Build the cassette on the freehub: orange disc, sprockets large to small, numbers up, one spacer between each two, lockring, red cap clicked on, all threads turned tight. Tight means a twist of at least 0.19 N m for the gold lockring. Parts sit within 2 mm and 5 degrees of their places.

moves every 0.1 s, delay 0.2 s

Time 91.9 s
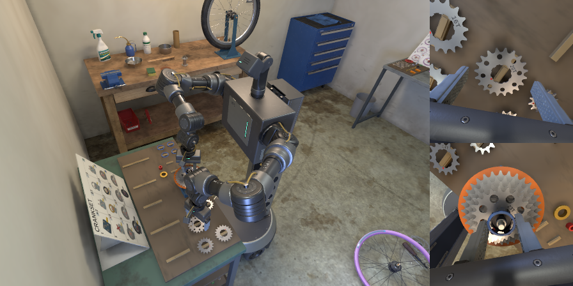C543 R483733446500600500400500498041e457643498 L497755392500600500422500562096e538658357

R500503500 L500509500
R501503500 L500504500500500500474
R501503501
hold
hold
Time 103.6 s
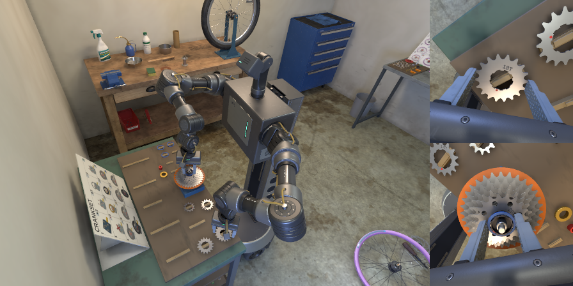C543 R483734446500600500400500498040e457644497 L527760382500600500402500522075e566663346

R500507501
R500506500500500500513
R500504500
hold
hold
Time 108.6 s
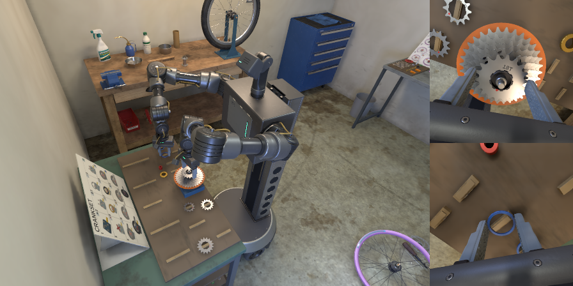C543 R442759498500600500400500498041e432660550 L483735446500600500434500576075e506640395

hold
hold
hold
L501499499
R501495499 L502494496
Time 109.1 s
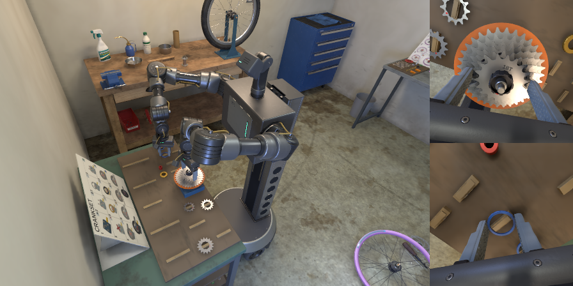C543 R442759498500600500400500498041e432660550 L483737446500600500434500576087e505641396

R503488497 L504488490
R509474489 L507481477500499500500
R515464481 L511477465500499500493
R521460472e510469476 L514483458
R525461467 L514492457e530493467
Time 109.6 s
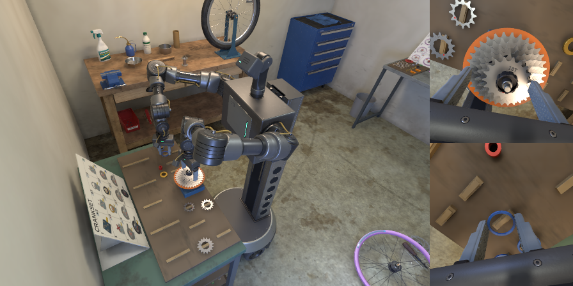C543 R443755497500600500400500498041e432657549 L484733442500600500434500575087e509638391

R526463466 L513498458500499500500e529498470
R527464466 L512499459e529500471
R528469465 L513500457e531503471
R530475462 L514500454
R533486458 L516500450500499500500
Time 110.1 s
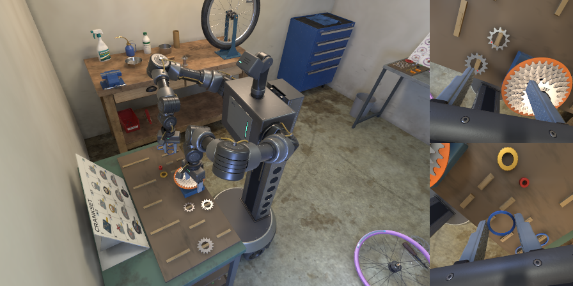C543 R456735481500600500400500498041e439642535 L491728421500600500433500574080e524636375

R534494456 L516500447
R534499456 L516500446
R533500457e525500456 L516501447e540506478
R530501462 L516502448499499500500e537506482
R525502469 L515506450e534510483
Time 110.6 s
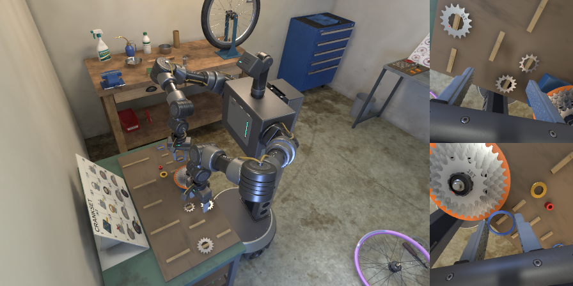C543 R472728460500600501400500498041e449638513 L499728395500600501433500574080e544639360

R516507480 L514516453499499500500e528517484
R507512491 L512528460e520521487
R501512497 L507537474e509523490
R499507500 L503541488e499524493
L501541497e494523495
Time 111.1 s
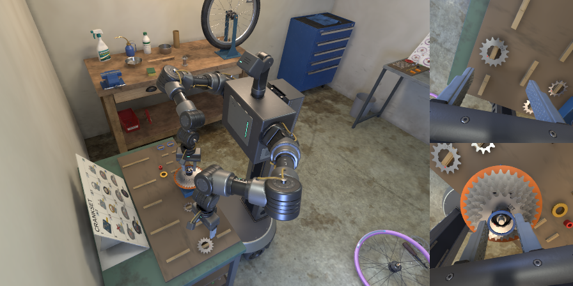C543 R483731446500600500400500498041e458640499 L506735371500600501432500573080e560646351

L501536500e493520497
L500526500e495513498
L499515500
hold
L500501501
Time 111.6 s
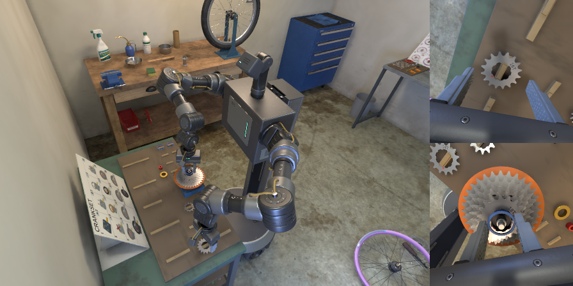C543 R483733446500600500400500498041e458641498 L507753367501600500432500573080e558656349

hold
hold
hold
L500502500
L500506500
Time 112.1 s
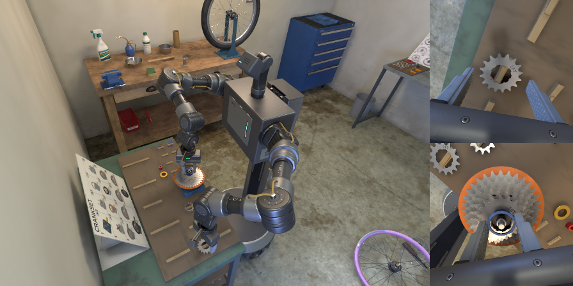C543 R483733446500600500400500498041e458641498 L507755367500600500432500573080e557657349

R501501500 L501510500e500511498
R501502500 L501513500e502518496
R500503500 L500510500e502512497
R500503500 L500505500500499500474e500506499
R500503501 Le501502499
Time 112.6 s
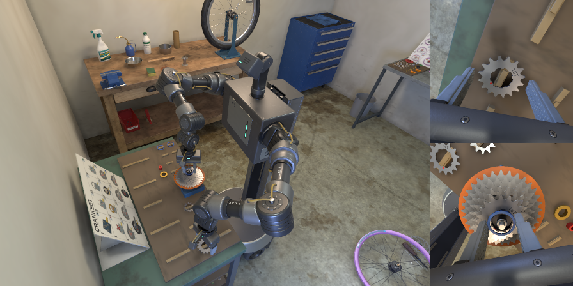C543 R483733446500600500400500498041e458641498 L507759367500600500432500573080e557661348

L500499500500500500500
hold
R500501500
hold
hold
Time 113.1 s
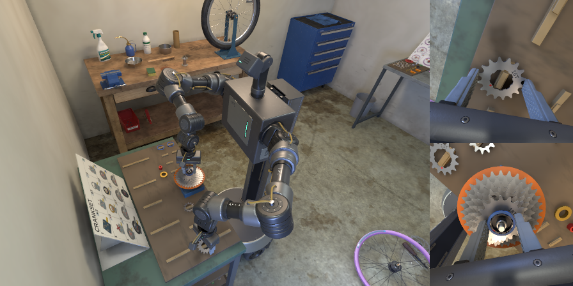C543 R483734446500600500400500498041e457642498 L507760367500600500432500573067e557663348

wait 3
R500501500
R500503501
R500505501
R500504500500500500512
R500503500
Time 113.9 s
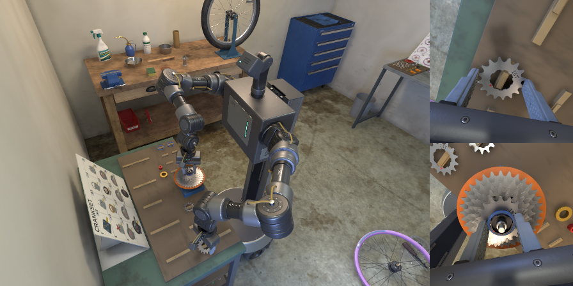C543 R483735446500600500400500498041e457643498 L508760367500600500432500573067e557663348

hold
hold
R500498501 L500499501
R499493504500498500500 L500495502
R496487508500496500500 L499488504500499500500
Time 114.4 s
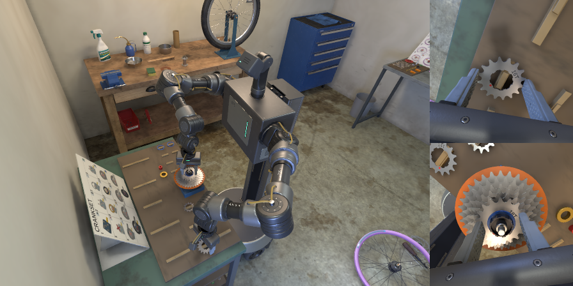C543 R483736446500600500400500498053e457644497 L507760367500600500432500573067e557663348

R491482518500492500500 L496475513500497500500
R487481528500488500500 L492463525500494500500
R485487533500485500500 L489459535500492500500e484472511
R484494534500485500500 L488460540500491500500
R484499533500485500500 L488462542500490499500e476467518
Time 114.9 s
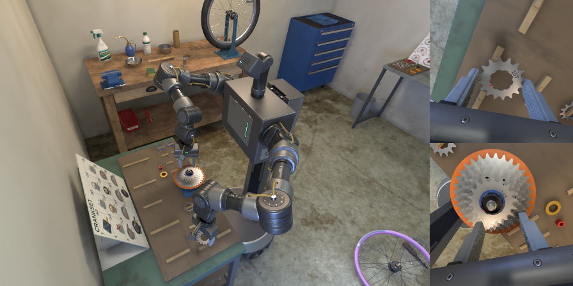C543 R479729454500600500401500484053e454638504 L505749374500600500427500569067e556658349

R484500532500485500500 L488464542501490499500e476462522
R484500534501484500500 L486469545501489500500
R483500537501483500500e488495535 L485475548501489500500
R482500539500482500500e488495539 L485485552500488500500
R480500540500481500500e489497542 L484494553500488499500
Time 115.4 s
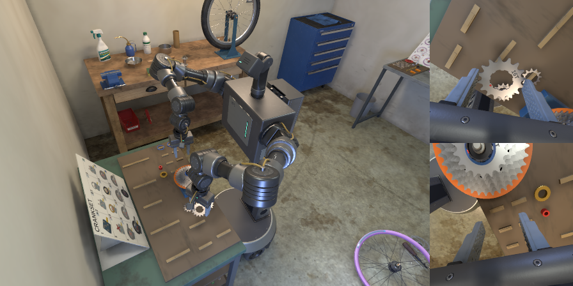C543 R471728471500600500409500458053e446636521 L498731396500600500416500554067e545641358

R480500541500481500500e490499544 L483500554501487499500
R480500541501481500500e491500544 L483501554501487500500
R481499541501481500500e493500545 L484500554500487500500
R481499541500481500500e496501546 L485500553500487500500
R481500541500481500500 L485500552501488500500
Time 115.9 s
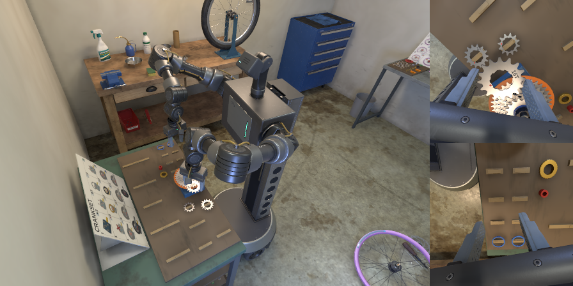C543 R460728492500600500428500430053e441634542 L490728423500600500406501534067e525636374

R481501540500481500500 L486500547501489501500
R481502540501481500500 L489504534500492501500
R481505538501482500500 L494509520500495500500
R485515531500485500500 L498511509
R490526521500489500500 L500511502
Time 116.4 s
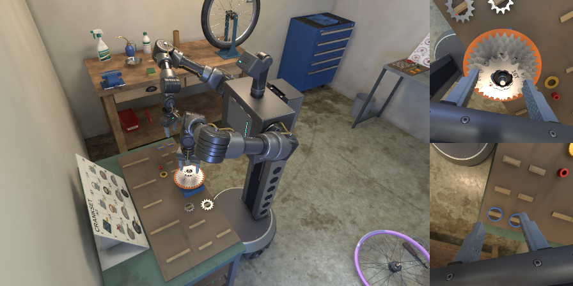C543 R450729513500600500456500410053e439637566 L483729445500600499401500517067e509636393

R495536511e493522503 L500507499
R498541503
R500542500 L500500499
R500538500500500501500
R500527501
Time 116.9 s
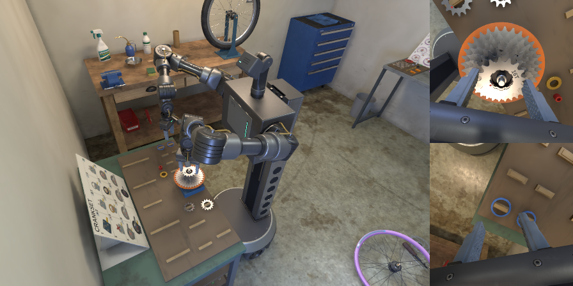C543 R447743520501600500468500405053e437647575 L483733446500600500401500516067e506640395

R500516500
R501506499
hold
hold
hold
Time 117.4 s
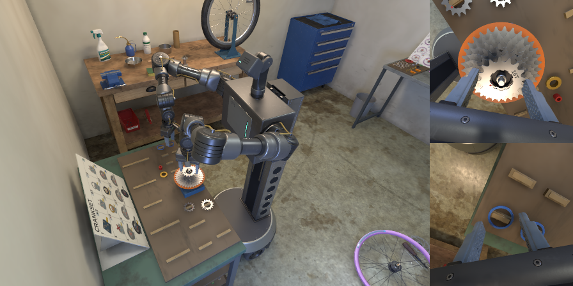C543 R447755520500600500468500405053e434656572 L483733446500600500401500516067e506640395

hold
R500502501 L500500500500499500500
R500506501
R500510501 L500501500
R500512500 L500502500
R501509500 L500503500
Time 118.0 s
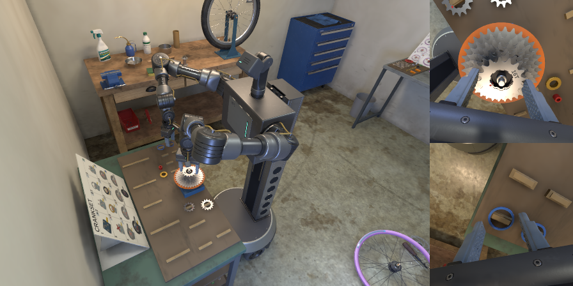C543 R447756521500600500468500405053e434657572 L483733446500600500401500515067e506640395

R501504500500500500476 L500503500
L501502500
L501502500
hold
hold
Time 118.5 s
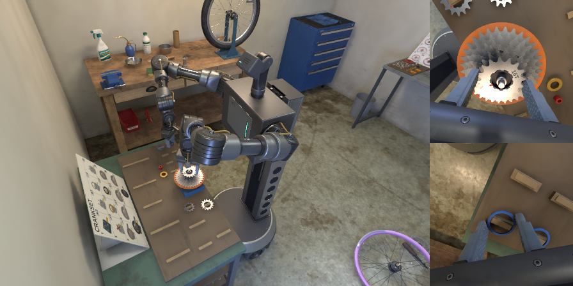C543 R447759521500600500468500405043e433660571 L483734446501600500401501515067e506641395

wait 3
L500501500
L500502500
L500503500
L500503500500500500512
hold
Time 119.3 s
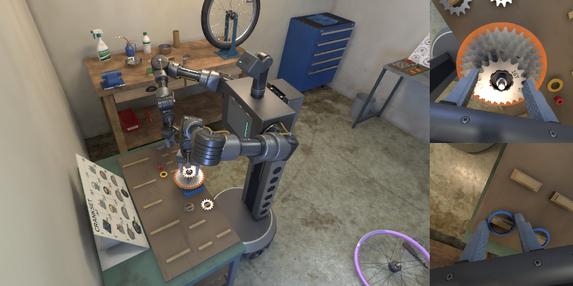C543 R447759521500600500468500405041e433660572 L483735446501600500401501515067e505641395

L500501500
hold
R500499500 L501499500
R500495499 L504494497500501500500
R502488497 L507488492500502500500e510487492
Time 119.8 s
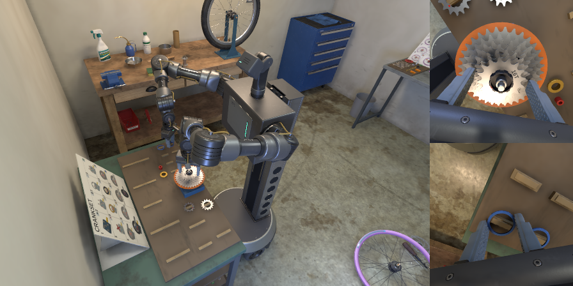C543 R447759521500600500468500405041e433660572 L483736446501600500401501515079e505642395

R506475488 L516482481500504500500
R511464477e503470480 L524480471500506500493
R516460468e505465469 L529486466500507500500
R519460462 L529494464500507500500
R519462461 L528500465500507500500
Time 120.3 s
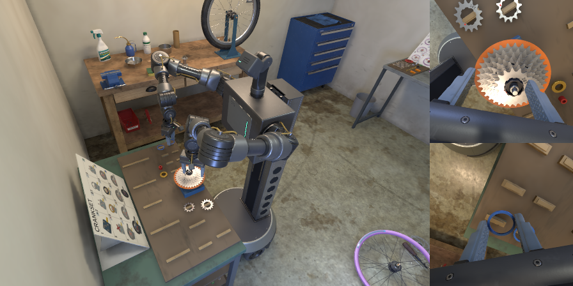C543 R449750516500600500467500405041e434653568 L488730440500600500402500520077e512636388

R518465461 L526502468500507500500
R519470459 L525509471500507500500
R522477456 L523517474500506500500e520513476
R523486452 L516529481e507521483
R523495451 L507537490e494528491
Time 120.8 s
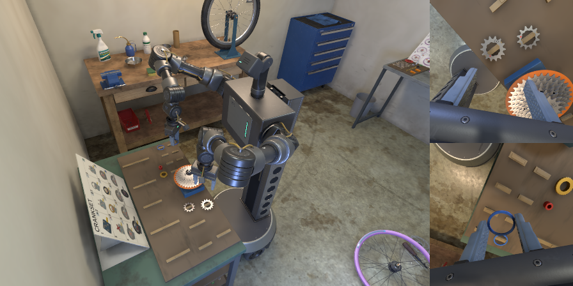C543 R460731494500600500468500405041e438638549 L504731422500600500406500533072e527637372

R523500450 L502543497
R523501450e518499449 L500542500
R524500450e521500451 L500534501500501500500
R525499450e523501453 L500525501
R524500452e524503456 L501514500
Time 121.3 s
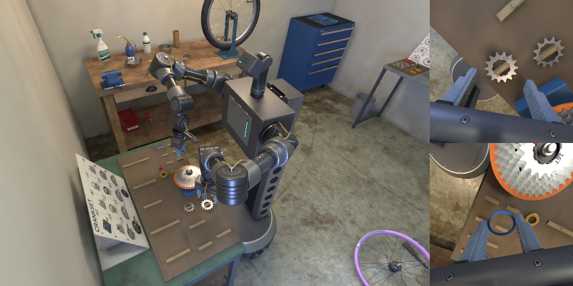C543 R470728472500600501467501405041e446635522 L507748418500600500406500535072e525652366

R522500455
R516504467
R510507480
R504510491
R501511497
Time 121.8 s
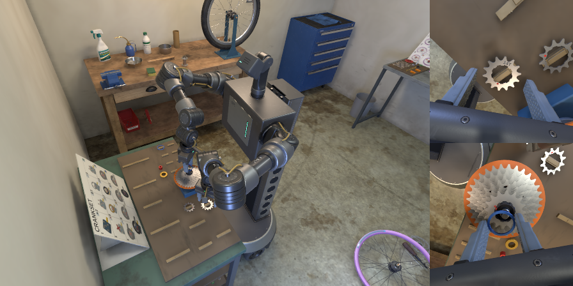C543 R482729448500600501468501405041e458636501 L507755417500600500407500536072e523658366

R500507500
hold
R500500501 L500500500
hold
hold
L500503500
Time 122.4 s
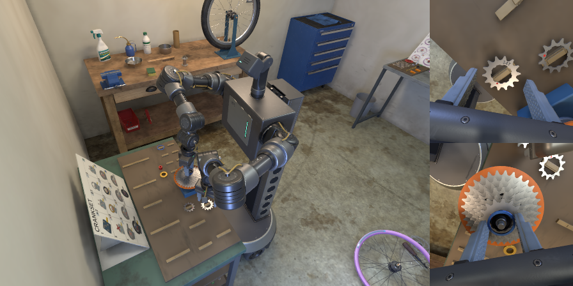C543 R483733446500600500468500405041e459639498 L507755418500600500407500536072e523658366

L500506500
R500501500 L500510500
R500502500 L500512500
R500503500 L500510500
R500503500 L500505500500500500474
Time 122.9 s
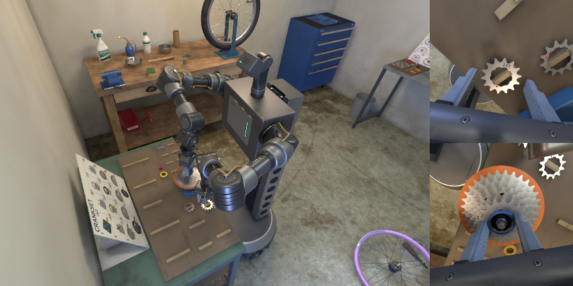C543 R483733446500600500468500405041e458639498 L507758418500600500407500536072e523660366

R501503500
hold
hold
hold
hold
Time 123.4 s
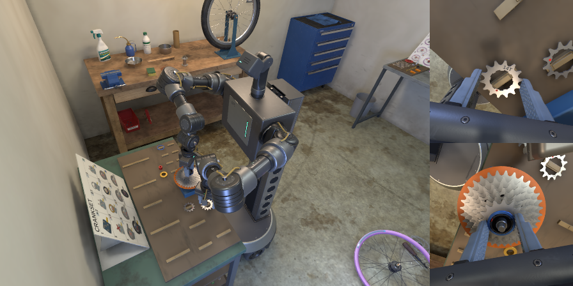C543 R483734446500600500468500405041e458640498 L507760418500600500407500536059e522662366

hold
R500502500
R500503500500500500512
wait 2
R500500501
R499499501 L501499500
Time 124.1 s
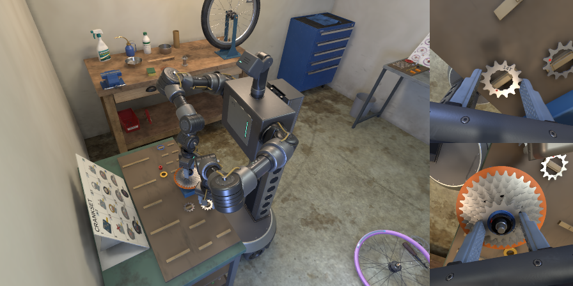C543 R483735446500600500468500405053e458641497 L507760417500600500407500536059e522662366

R497494504 L501495500
R493488509500499500500 L500488500
R485484521500498500500 L499474502
R476484533500498500500 L496461505500502500500
R471489540500497500500e479487542 L490455513499506500500e499459514
R469495543500497500500e479491544 L483455522499510500500e493458522
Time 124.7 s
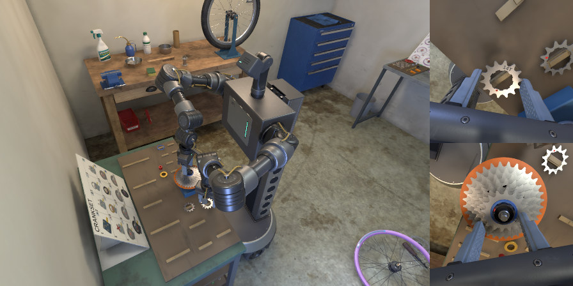C543 R480731450500600500469500405053e456638502 L507755417500600501407500536059e524658366

R470499541500497500500e481496542 L477458529500514499500
R471500539500497500500e482499542 L473462532500516499500
R469500540501497500500e484499544 L470471535500517500500
R468500543501497500500e486499547 L469483537500518500500
R468500545500497500500e488500549 L470492537501518500500
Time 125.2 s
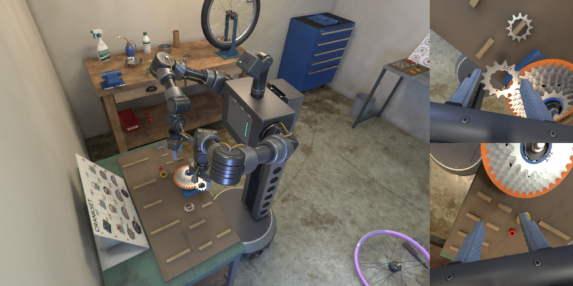C543 R465728470500600500474499403053e445634524 L498733428500600500415500552059e520639377

R467500545500496500500e490501550 L472498533500516501500
R466500545500496500500e493502550 L481506523500511501500
R467500544501497500500 L490511513500506501500
R468501543501497500500 L497512504
R469505541500497500500 L499510500
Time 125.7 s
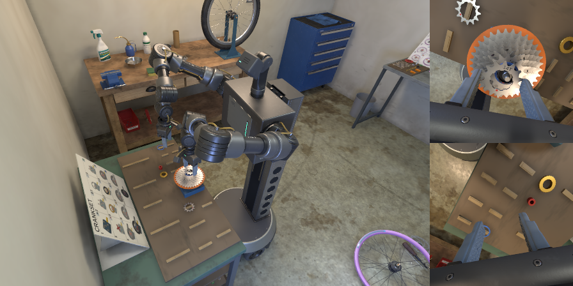C543 R448728493500600500480500402053e440635549 L484729445500600500433501574059e508636394

R475516534500497500500
R482527525
R491536513e493521504
R497541504e492522495 L501500499
R500541499e491525492
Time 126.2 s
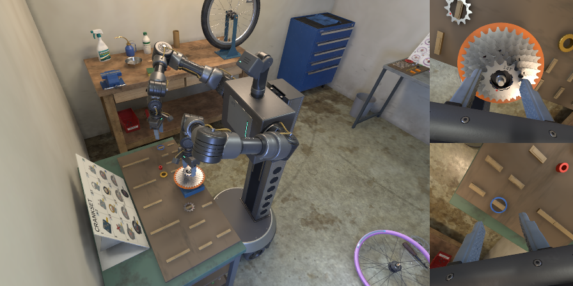C543 R434734511501600500485500401053e438641568 L483733446500600500434500575059e506639395

R501537499500500501500
R500526500
R500516501
R500506500
hold
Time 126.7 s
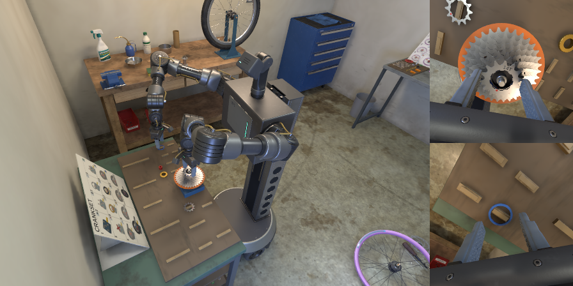C543 R433753512500600500485500401053e434653565 L483733446500600500434500575059e506639395

hold
hold
hold
R501503501
R501506501 L500500500500501500500
R502510501 L500501500
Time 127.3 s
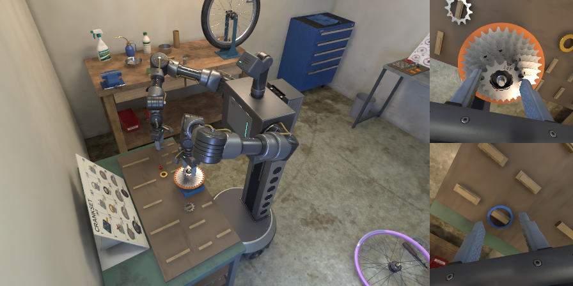C543 R433755512500600500485500401053e433654565 L483733446500600500434500575059e506639395

R501511501 L500502500
R500509500 L500503500
R500504500500500500475 L500503500
L500502500
L500501500
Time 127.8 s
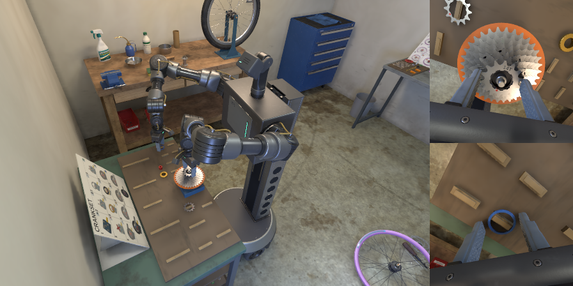C543 R434759513500600500485500401053e433657565 L483734446500600500435500576059e506640395

L500501500
hold
hold
hold
hold
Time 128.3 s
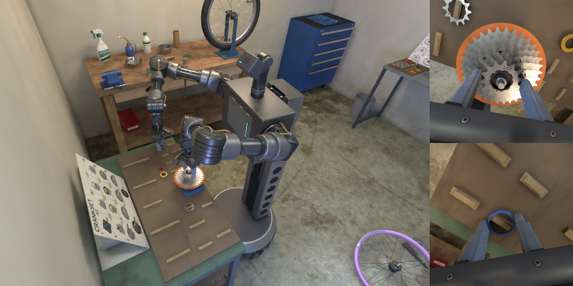C543 R434759513500600500485500401041e433657564 L483735446500600500435500576059e506640395

hold
L500500500
L500501500500500500512
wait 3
L501499499
R501495499 L501494496
R502488497 L501488489
R508475489 L503484476
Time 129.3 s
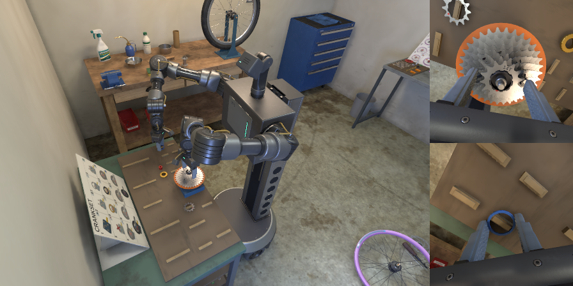C543 R434759513500600500485500401041e433657564 L483735446500600500435500576071e506640395

R515465480 L505484463
R522459471e507469476 L506489455
R525460466e508468471 L505496455
R526462464e510470468 L505500456
R526465465e511473468 L504500457
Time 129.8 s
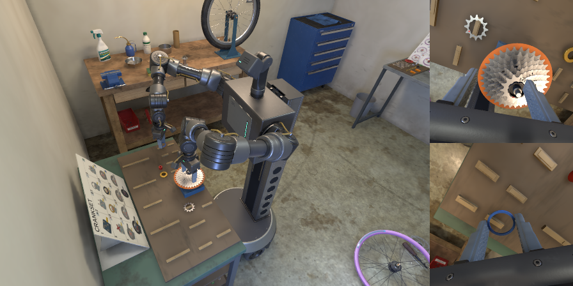C543 R439746506500600500485500401041e434648560 L484728433500600500435500576071e515637384

R527470464 L504500454
R530476460 L505499451e529501474
R532486457 L506500450e529501477
R533494455 L505500454
R532499455 L503500468
